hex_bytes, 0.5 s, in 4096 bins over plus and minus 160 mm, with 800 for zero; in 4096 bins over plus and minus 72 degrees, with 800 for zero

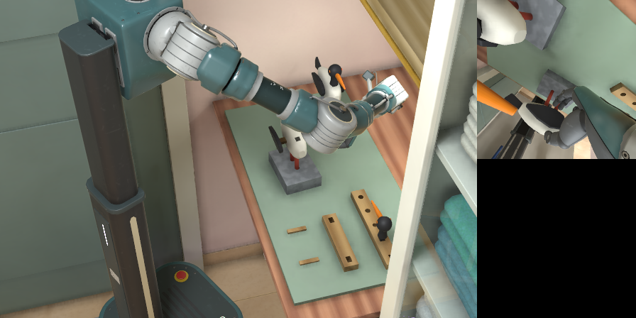R 154 1337 1460, -99 5 -16, 5 100 2, 52, tips 15 13 125, 24 80 126, 7 80 125, -10 41 65, -22 39 60. Base. Camera 2290, -2 70 71, 100 3 0

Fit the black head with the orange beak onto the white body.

43A82960D5898908967BD80A80F8018007F48007FF7F48008007F37FE80A800800800800800
